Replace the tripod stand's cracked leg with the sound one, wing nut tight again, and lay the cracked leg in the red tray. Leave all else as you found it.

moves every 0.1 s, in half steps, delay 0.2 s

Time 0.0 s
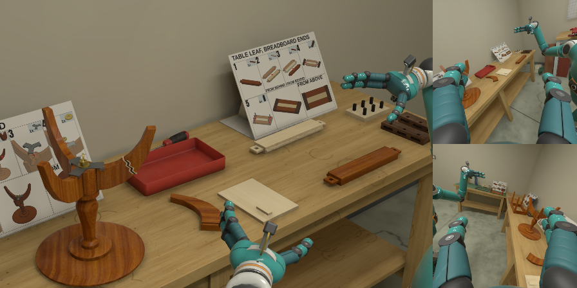C527 R593665636421508440440471575126t500425646i512574647m488574647e658728649 L524666505520507598593530479126t500575645i512426647m488426647e523736437

hold
R501492499 L501492499
R504476499501500501500e507476499 L504476499501500501500e506476489
R506458497e510458496 L504458499e511456483
R506444497501500501500e510446496 L504446496500500503500e511442486
R501448499e510446496 L501448499e511444489
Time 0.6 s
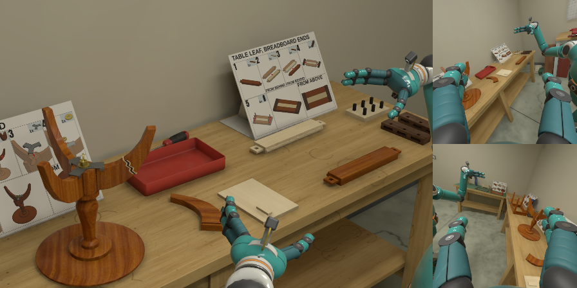C527 R594659636421508440440470574126t500425646i512574647m488574647e659723649 L524661505520506598593531479126t500575645i512426647m488426647e524731435

R500452500e509450494 L500452500e514448489
R497462503e509456492 L499462501e518458490
R494480503499500499500e510468487 L494480503500500497500e526472492
R493500504e509488489 L491500503499500496500e521490493
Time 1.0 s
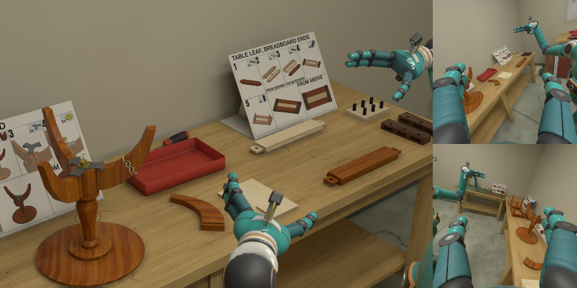C527 R594649636421507440440469574126t500425646i512574647m488574647e660712648 L525650504521506598592532479126t500575645i512426647m488426647e527719433

R494506503 L494508503e510500496
hold
R501496499500500500500
hold
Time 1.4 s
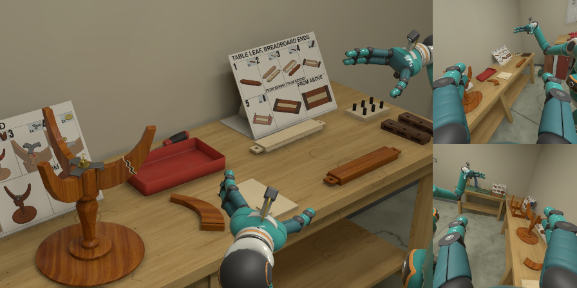C527 R592649636421507439440471575126t500425646i512574647m488574647e662711646 L523651505521507598593530478126t500575645i512426647m488426647e530718432

hold
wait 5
B501500500
B506499501
B514497501
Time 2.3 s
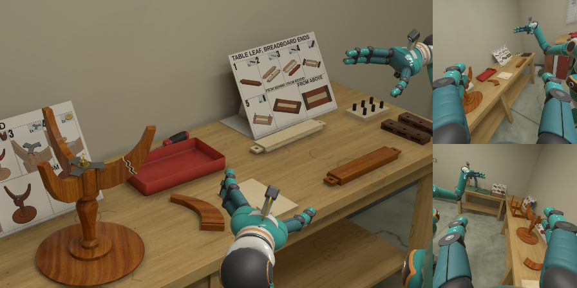C527 R593649636421508439440471575126t500425646i512574647m488574647e662711647 L524651505521507598593530478126t500575645i512426647m488426647e529718432

B524494502
B534492503
R494502506 B542490505
B550488505
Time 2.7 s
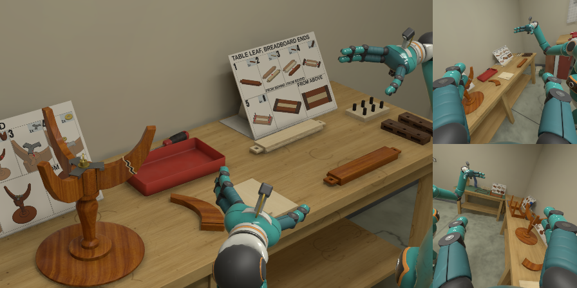C527 R587649640421508439440470574126t500425646i512574647m488574647e653711653 L518650509520506598593530479126t500575645i512426647m488426647e522718438

B556486506
B561486506
B564485506
B567484507
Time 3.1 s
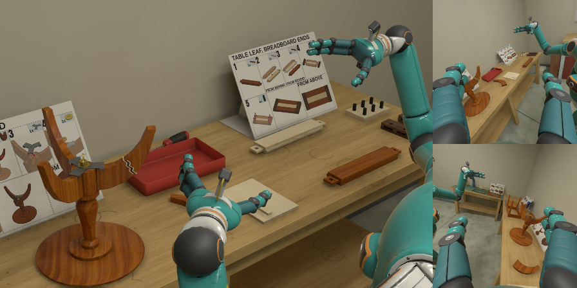C527 R567649654422508438439471573126t500425646i512574647m488574647e632711668 L501650522518507598593530480126t500575645i512426647m488426647e505718451

B567484507
B566485507
B564485506
B561486506
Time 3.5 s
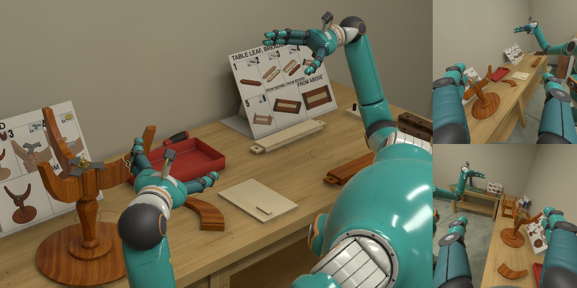C527 R541649672423508436437471572126t500425646i512574647m488574647e606710687 L477651538517507598594530482126t500575645i512426647m488426647e483718467

B556487506
B550488505
B543490504
B534492503
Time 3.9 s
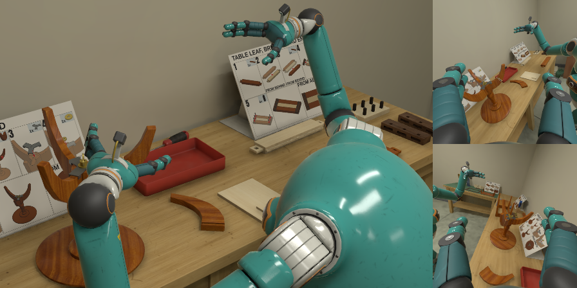C527 R517649687425508435436471571126t500425646i512574647m488574647e583710703 L456651552515507599594530484126t500575645i512426647m488426647e465718481

B525494503
B516496502
hold
hold
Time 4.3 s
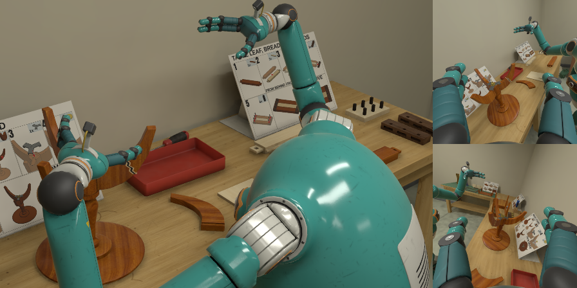C527 R505649695425508434435471570126t500425646i512574647m488574647e573710710 L445651559514507599594530485126t500575645i512426647m488426647e456718487

hold
hold
hold
hold
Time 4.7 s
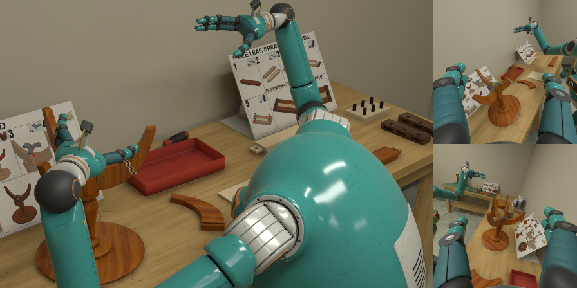C527 R505648694425507434435470570126t500425646i512574647m488574647e573710710 L445650559514506599594530485126t500575645i512426647m488426647e456718487

hold
hold
R494494483493498490500t500508500i500492500m500492500 L489496517503494500500t500492500i500509500m500509500
R483486463486498477500t500512500i500488500m500488500 L474492537504488499500t500488500i500512500m500512500
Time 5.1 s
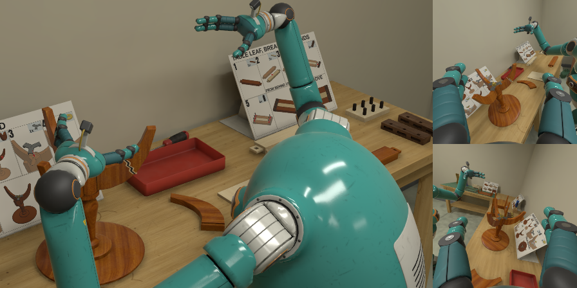C527 R505649695425507434435471570126t500425646i512574647m488574647e573711710 L445650559514507599594530485126t500575645i512426647m488426647e455718487

R465478439482498465500t500511500i500489500m500489500 L464490558506480500500t500488500i500511500m500511500
R447472420479500453500t500509499i500490499m500490499 L456490575507474501500t500491499i500511499m500511499
R430476412481502449500t500507500i500489500m500489500 L454496585508470506500t500493500i500511500m500511500
R423482416486506452500t500506500i500489500m500489500 L460504585507470507500t500494500i500511500m500511500
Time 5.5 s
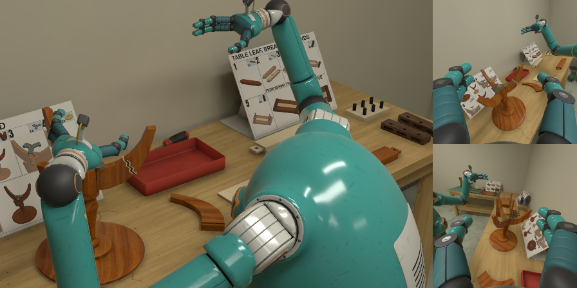C527 R499645685428515432430491571108t500437646i512562647m488562647e574699713 L439649568503503600595530496108t500563646i512438647m488438647e453717490

R434490436492506463500t500506500i500488500m500488500 L473510569506476509500t500494500i500512500m500512500
R451496456496506473500t500507500i500489500m500489500 L486512551506482509500t500493500i500505500m500505500
R461498466497508477500t500507500i500496500m500496500 L491514542503484509500t500493500i500505500m500505500
R461498469497508480500t500508500i500496500m500496500e483444494 L491514540503486509500t500492500i500504500m500504500
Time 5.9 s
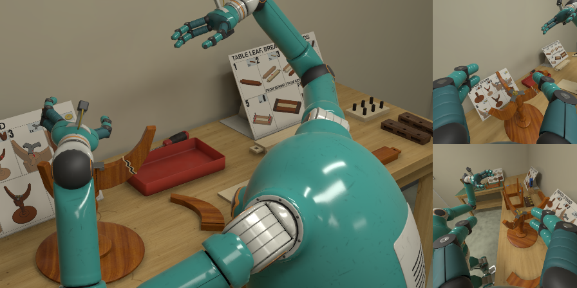C527 R485643669434532432435520573088t500444646i512549647m488549647e574676713 L431649584485498599592535515087t500556646i512451647m488451647e452717495

R458500469497508480500t500508500 L494516537501488510500t500499500i500502500m500502500
R455504469499508479500t500503500i500494500m500494500 L497526537500488511500t500491500i500511500m500511500
R455504469502508479500t500499500i500499500m500499500 L501530535501490513500t500498500i500501500m500501500
R455504469502508479500t500502500 L503530534500492514500t500496500
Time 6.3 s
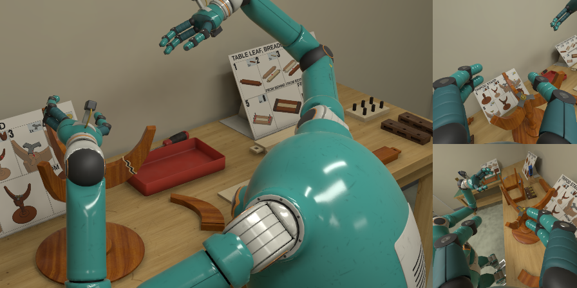C527 R476643662436542435443531576074t500453646i512544647m488544647e567666713 L429653593475496597588541525078t500549646i512455647m488455647e452720499

R449508466503510475500t500508499i500494499m500494499 L504536535500492517500t500494500i500503500m500503500e511536526
R431518456504516465500t500503500i500501500m500501500 L514556543500494523500t500499500i500498500m500498500
R411528444509522455500t500507500i500495500m500495500 L522576548498496527500
R406536444513526451500t500498500i500503500m500503500 L527584544498502530500
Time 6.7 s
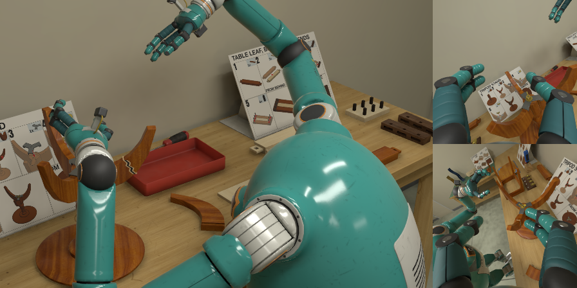C527 R466645655441555441455539580067t500457646i512540646m488540646e547663710 L430660601470492595581551530068t500543646i512458647m488458647e455728503

R408544453516528451500 L529588536498508530500
R415552463519528453500 L531590531498514530500
R422560470520528455500i500502500m500502500 L531592528498518527500
R428570478524528456500 L528594526498522524500
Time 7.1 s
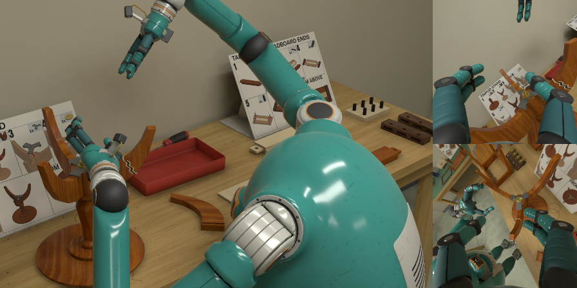C527 R447654645457579458486541590068t500457646i512541646m488541646e521654696 L435678610474487596568568528071t500544646i512456647m488456647e464738500

R439572487524528459500 L530588524501524521500
R460556494519520470500 L518564516501518516500e447384437
R477540500513514482500 L503544509500510508500e434356459
R484530504510510487500 L497532503497506506500e441358480
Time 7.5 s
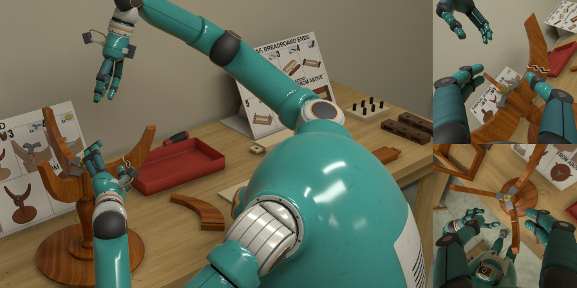C527 R433669641478595479516524596070t500456645i512543647m488543647e505650679 L442697616492483598559579518071t500544646i512456647m488456647e460726487

R483530503509508489500 L504530501499508504500e459400498
R483530500510508487500 L504532501500508506500e476446510
R483532500511510486500 L508534506500512506500e484472515
R484538504513512485500 L508538509500514506500e483478523
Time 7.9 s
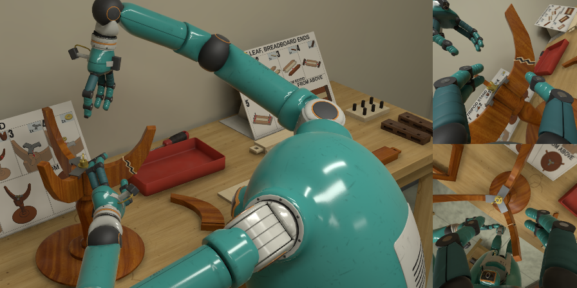C527 R430676641487598488524515596070t500456645i512543647m488543647e500651672 L442705617498483599556581515071t500544646i512456647m488456647e451705485

R483548508516512482500 L508546509499516507500e481482527
R487538507511508486500 L506536506500512506500e487490521
R493516501506504494500 L503516503
hold
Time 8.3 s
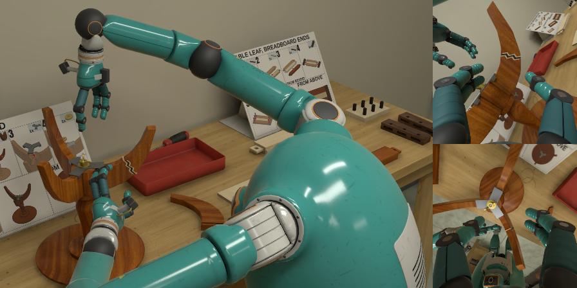C527 R427685643499600498533502594070t500456645i512543647m488543647e494652663 L444713618508484598554584510071t500544646i512456647m488456647e448701490

L501504501
hold
hold
R503506503 L501498510
